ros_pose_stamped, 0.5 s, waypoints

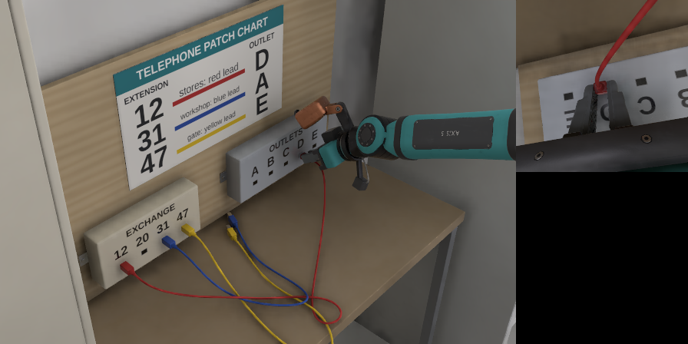R 794 91 95, 80 16 -58, -20 98 0, 14. Camera -180 904 955, 67 -46 -58, -57 -82 0
pose: {position: {x: 0.7935, y: 0.0913, z: 0.0947}, orientation: {x: -0.090, y: 0.885, z: 0.045, w: 0.455}}
gripper: {position: 0.0139}

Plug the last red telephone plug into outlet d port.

pose: {position: {x: 0.8069, y: 0.0941, z: 0.0955}, orientation: {x: -0.090, y: 0.884, z: 0.045, w: 0.457}}
gripper: {position: 0.0000}
